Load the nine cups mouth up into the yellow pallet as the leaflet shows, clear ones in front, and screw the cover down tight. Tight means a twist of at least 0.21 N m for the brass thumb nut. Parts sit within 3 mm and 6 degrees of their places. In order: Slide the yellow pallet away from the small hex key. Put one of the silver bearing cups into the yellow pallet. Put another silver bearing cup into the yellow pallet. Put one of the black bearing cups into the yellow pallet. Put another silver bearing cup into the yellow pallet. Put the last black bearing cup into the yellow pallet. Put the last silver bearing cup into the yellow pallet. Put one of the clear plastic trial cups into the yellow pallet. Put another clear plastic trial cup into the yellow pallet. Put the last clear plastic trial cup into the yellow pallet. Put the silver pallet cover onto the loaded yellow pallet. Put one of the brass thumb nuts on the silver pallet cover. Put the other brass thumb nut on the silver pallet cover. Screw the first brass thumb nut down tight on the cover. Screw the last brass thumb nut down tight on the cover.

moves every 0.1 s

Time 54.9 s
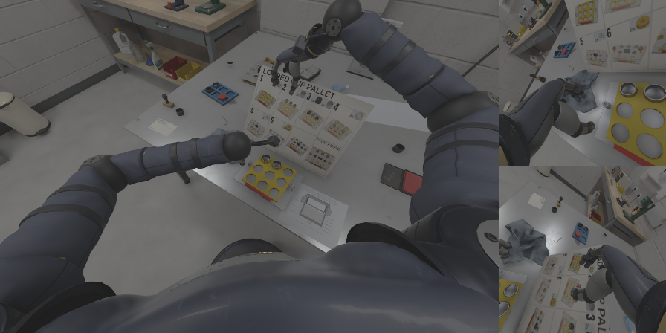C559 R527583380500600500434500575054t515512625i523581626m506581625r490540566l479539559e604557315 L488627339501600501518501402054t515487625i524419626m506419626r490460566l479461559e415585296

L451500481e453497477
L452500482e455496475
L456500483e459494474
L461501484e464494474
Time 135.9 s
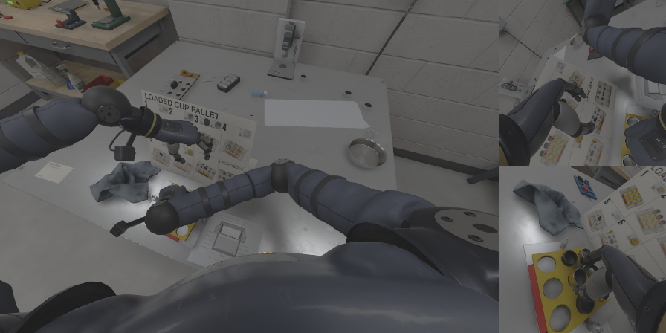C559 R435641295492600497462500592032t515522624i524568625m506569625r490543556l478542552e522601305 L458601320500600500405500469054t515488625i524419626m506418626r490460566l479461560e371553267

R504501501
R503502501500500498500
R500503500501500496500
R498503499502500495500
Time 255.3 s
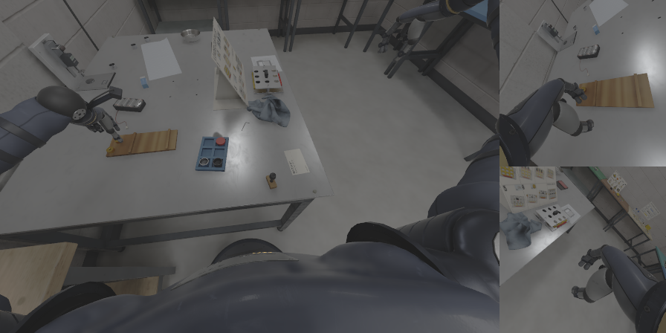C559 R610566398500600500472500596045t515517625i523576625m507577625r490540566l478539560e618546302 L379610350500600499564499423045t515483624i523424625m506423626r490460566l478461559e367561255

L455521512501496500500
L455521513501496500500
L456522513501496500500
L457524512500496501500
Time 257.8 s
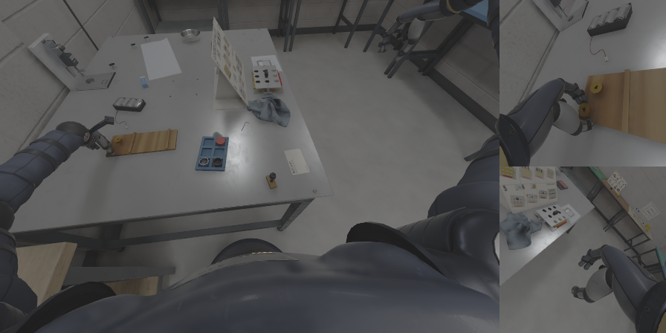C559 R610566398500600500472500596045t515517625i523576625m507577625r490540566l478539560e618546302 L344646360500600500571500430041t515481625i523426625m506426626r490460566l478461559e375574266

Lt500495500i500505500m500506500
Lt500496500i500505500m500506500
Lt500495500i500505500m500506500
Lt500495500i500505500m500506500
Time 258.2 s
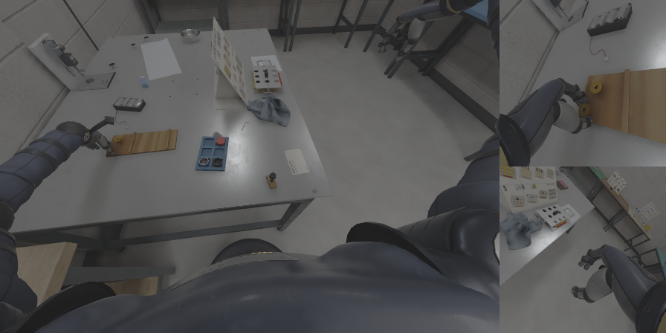C559 R610566398500600500472500596045t515517625i523576625m507577625r490540566l478539560e618546302 L344646360500600500571500430027t515475625i523433625m506434626r490460566l478461559e375574266

Lt500498500i500505500m500501500
Lt500500499i500505500m500500499
Lt500496499i500501500m500504499
Lt501491498i500502499m500506498r500500499l500500499
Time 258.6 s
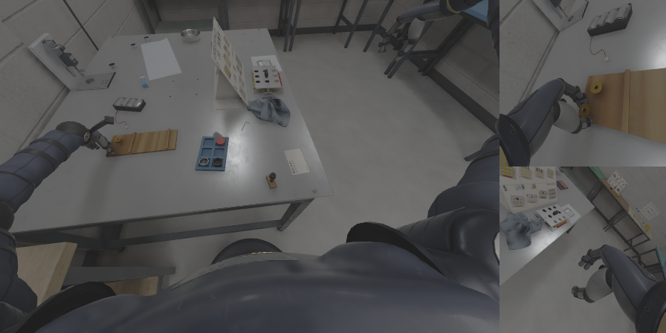C559 R610566398500600500472500596045t515517625i523576625m507577625r490540566l478539560e618546302 L344646360500600500571500430025t515476624i524436626m506435626r490460566l478461559e375574266

Lt501488498m500506498r500500497l501500497
Li499503499
Lr500500497
Li499504499m500506498r500500497l500500498
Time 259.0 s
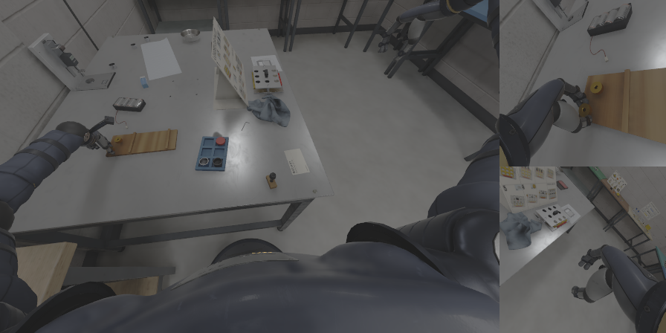C559 R610566398500600500472500596045t515517625i523576625m507577625r490540566l478539560e618546302 L344646360500600500571500430023t515474625i523436625m506435626r490460563l479461557e375574266

Ll500500498
Lr500500497l500499498
Lr500500497l501499498
Lt500489498l500499498
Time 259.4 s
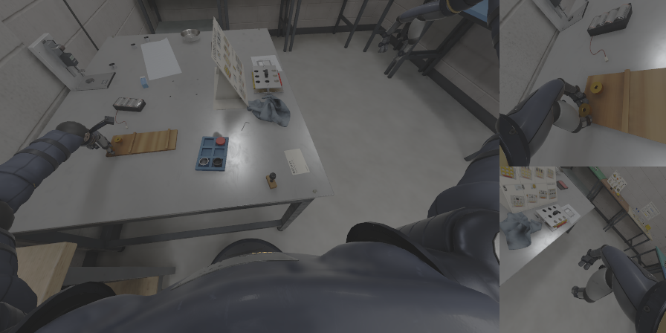C559 R610566398500600500472500596045t515517625i523576625m507577625r490540566l478539560e618546302 L344646360500600500571500430023t515474625i523436625m506435626r490460560l479460554e375574266

L500496500m500507498r500499497l500499498
L500489500t500488497l500499498
L502477500
L505465499t501488497i500505499r499499499l500499499
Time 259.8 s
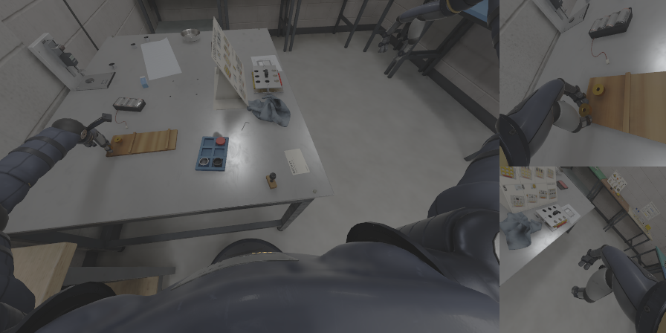C559 R610566398500600500472500596045t515517625i523576625m507577625r490540566l478539560e618546302 L345641360500600500571500430023t515473625i523436625m507435626r490459557l479459552e374572265

L514459497499502500500t501488497m499508497
L529463494499505500500r499498499e489484486
L542469491500507500500i499505498e489486484
L548476489500508499500e491489486
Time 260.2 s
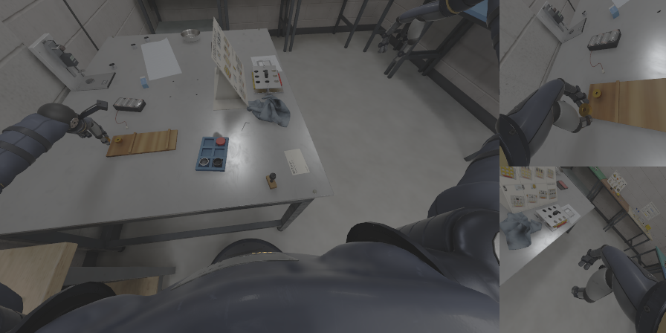C559 R610566398500600500472500596045t515517625i523576625m507577625r490540566l478539560e618546302 L356626358499600500567501426023t515473625i524436625m506435626r490457556l478458551e369566259

L550481489499509499500e494493490
L552484489499509499500e496494493
L552486489500509500500
L553486489500509500500
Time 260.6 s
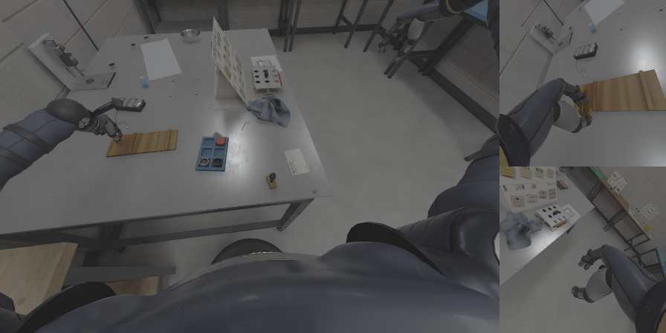C559 R610566398500600500472500596045t515517625i523576625m507577625r490540566l478539560e618546302 L378618353499600500557501418023t515473625i524436625m506435626r490457556l478458551e367564255

L553486489499509499500
L553487489499509499500
L553487489500509499500
L552487489500508499500
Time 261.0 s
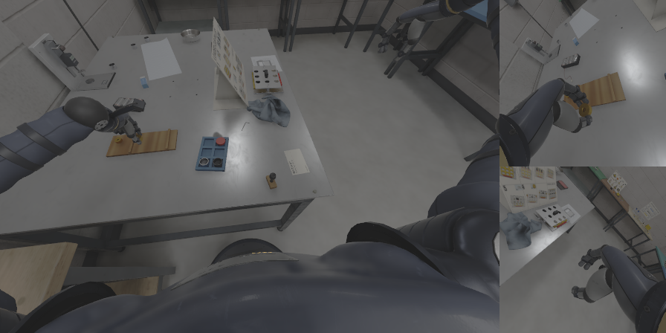C559 R610566398500600500472500596045t515517625i523576625m507577625r490540566l478539560e618546302 L397613349500600500547500412023t515473625i524436625m506435626r490457556l478458551e368564257

L551486489499508500500e507498517
L552486489499509500500e508497519
L552486489499509500500e510499521
L552487489500509499500e513500523
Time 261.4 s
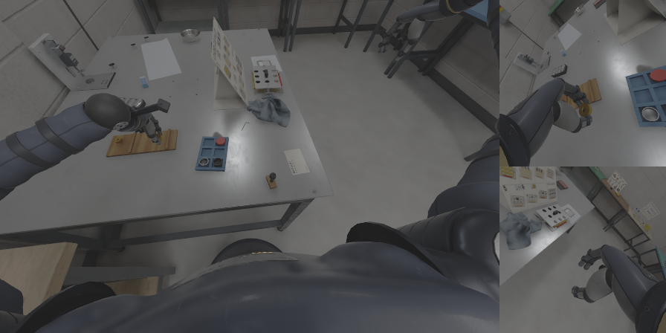C559 R610566398500600500472500596045t515517625i523576625m507577625r490540566l478539560e618546302 L422607344500600500534500406023t515473625i524436625m506435626r490457556l478458551e372564265

L552487489500509500500
L552486489500508500500
L552486489499508500500
L552486489499509499500
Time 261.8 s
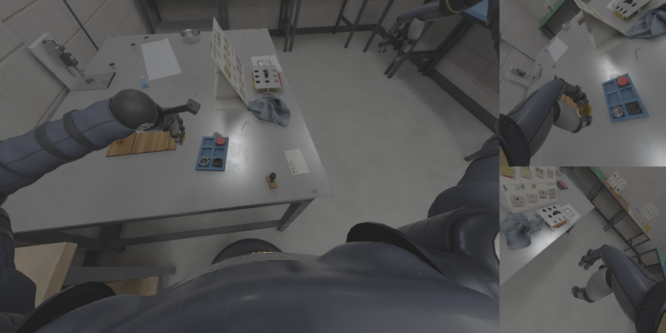C559 R610566398500600500472500596045t515517625i523576625m507577625r490540566l478539560e618546302 L442601340500600500524500403023t515473625i524436625m506435626r490457556l478458551e380564277

L552486489500509499500e528496531
L552486489500509500500e529494531
L550487489500508500500e532494530
L547488490500508500500
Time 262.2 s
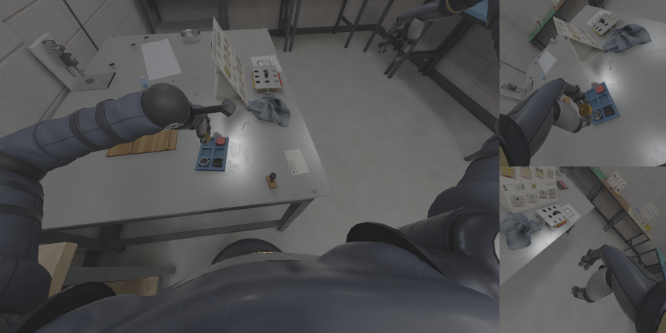C559 R610566398500600500472500596045t515517625i523576625m507577625r490540566l478539560e618546302 L464596336500600500511500401023t515473625i524436625m506435626r490457556l478458551e392562291

L538490492500506500500
L526493494500504500500
L514496496500503499500m500509496
L505498498
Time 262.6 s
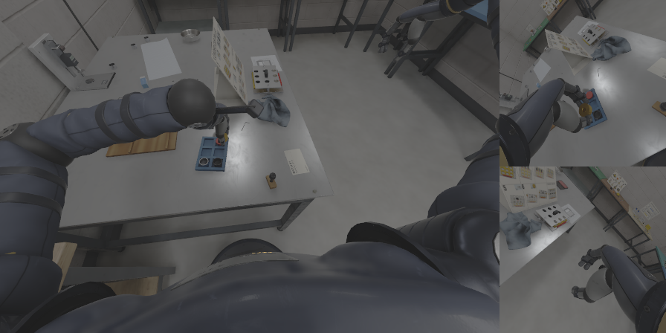C559 R610566398500600500472500596045t515517625i523576625m507577625r490540566l478539560e618546302 L479592333500600500502500400023t515473625i524436625m506435626r490457556l478458551e401561297

hold
hold
hold
hold
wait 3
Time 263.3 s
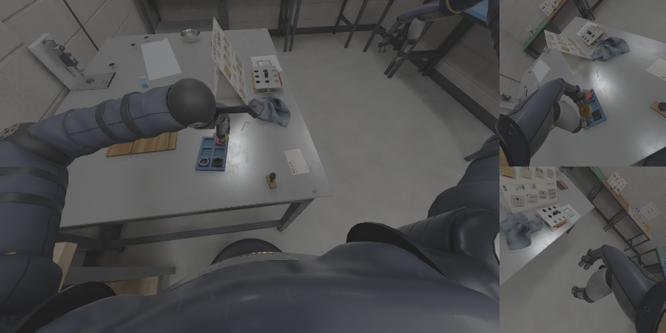C559 R610566398500600500472500596045t515517625i523576625m507577625r490540566l478539560e618546302 L480592333500600500502500400023t515474625i524436625m506436625r490457556l478458551e401561297

B500500502
B500500507
B499500516
B499500525
